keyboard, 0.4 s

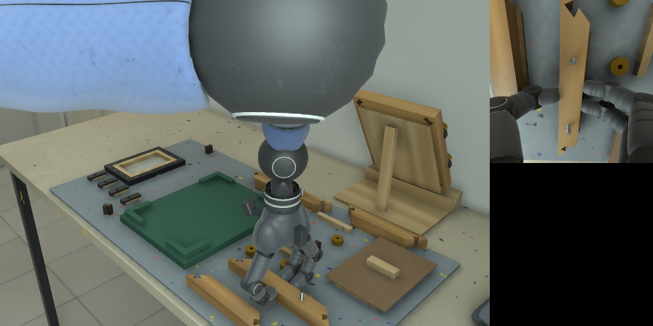R 55 592 688, 0 100 1, 74 -1 68, 28, tips 0 -27 158, 15 24 160, -15 24 160. Base. Camera 614, -1 44 90, 100 1 0

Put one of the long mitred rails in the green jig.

> a4 r31 w7 q4 x16 thumb 0 2 0 index 0 -2 0 middle 0 -2 0
